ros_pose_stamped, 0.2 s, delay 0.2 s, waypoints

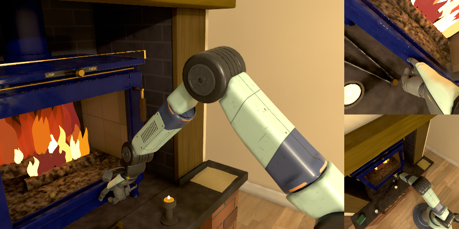R 469 -440 752, -12 12 -99, 69 -70 -17, 0, tips 26 84 87, 27 141 100, 5 40 64, -9 37 58, -21 38 55. Camera 381 382 1332, -10 -95 -30, -99 11 -1
pose: {position: {x: 0.4687, y: -0.4401, z: 0.7518}, orientation: {x: -0.921, y: -0.379, z: 0.033, w: 0.079}}
gripper: {position: 0.0000}
thumb: {thumb_x: 0.0264, thumb_y: 0.0839, thumb_z: 0.0874}
index: {index_x: 0.0268, index_y: 0.1410, index_z: 0.0997}
middle: {middle_x: 0.0050, middle_y: 0.0398, middle_z: 0.0640}
ring: {ring_x: -0.0094, ring_y: 0.0374, ring_z: 0.0583}
little: {little_x: -0.0211, little_y: 0.0376, little_z: 0.0547}

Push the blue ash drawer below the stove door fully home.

pose: {position: {x: 0.3948, y: -0.4720, z: 0.8018}, orientation: {x: -0.924, y: -0.381, z: 0.006, w: 0.019}}
thumb: {thumb_x: 0.0272, thumb_y: 0.0842, thumb_z: 0.0872}
index: {index_x: 0.0258, index_y: 0.1520, index_z: 0.0847}
middle: {middle_x: 0.0050, middle_y: 0.0399, middle_z: 0.0640}
ring: {ring_x: -0.0102, ring_y: 0.0370, ring_z: 0.0593}
little: {little_x: -0.0207, little_y: 0.0376, little_z: 0.0546}
